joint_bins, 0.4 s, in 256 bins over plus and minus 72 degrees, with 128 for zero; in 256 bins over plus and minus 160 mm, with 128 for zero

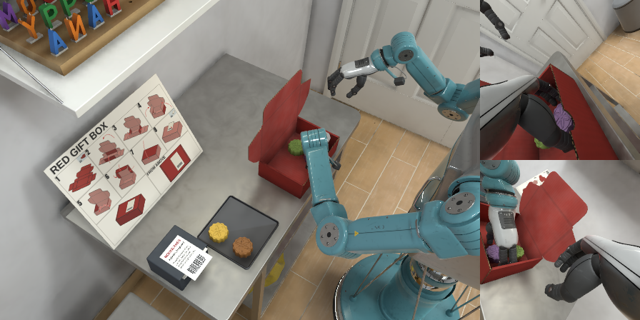R joints 23 24 -8 126 38 -86 -1, 482 -190 173, 18 10 -98, 85 48 21, 36, tips 15 21 124, 21 72 125, 4 72 126. L joints 46 11 -56 84 52 -62 -37, 476 -40 22, 16 -1 -99, -11 99 -2, 74, tips 15 -1 124, 22 -90 126, 4 -90 126. Torso joints 319. Base. Camera 204 801 1116, 33 -50 -80, -83 -55 0

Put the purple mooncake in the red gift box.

128 128 128 128 128 128 128 94 128 128 128 128 128 128 128 128 128 130 129 129 132 128 124 131 202 128 127 128 128 128 128 128 128 127 128 128 128 128
